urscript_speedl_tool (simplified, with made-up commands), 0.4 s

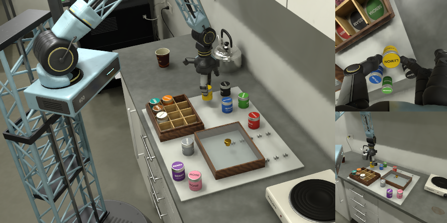R 74 1107 1761, 0 100 3, 25 -3 97, 44, tips 0 -34 175, 30 115 165, 0 32 177, -30 115 165. Base. Camera 1204, -6 57 82, 100 10 0

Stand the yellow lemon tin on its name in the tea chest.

speedl(in_tool([0.016, -0.106, -0.125, 0.00, -0.01, 0.13]), a=5)
rq_move(207)
set_thumb([0.000, 0.000, 0.000])
set_index([0.000, -0.024, 0.014])
set_middle([0.000, -0.002, 0.000])
set_ring([0.000, -0.020, 0.014])
set_base([0.000, 0.000, 0.000])
